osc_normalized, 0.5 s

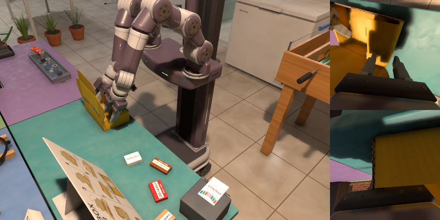R 474 -93 24, 69 -4 -72, 0 100 -6, 14. L 478 106 77, 21 -35 -91, 1 93 -36, 47. Base. Camera 822 918 765, -50 -62 -61, -79 61 2

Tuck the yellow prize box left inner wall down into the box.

[0.000, 0.000, 0.000, 0.000, 0.000, 0.000, 0.76, -0.006, -0.083, -0.161, 0.342, 0.012, -0.003, 0.10, 0.000, 0.000, 0.000]
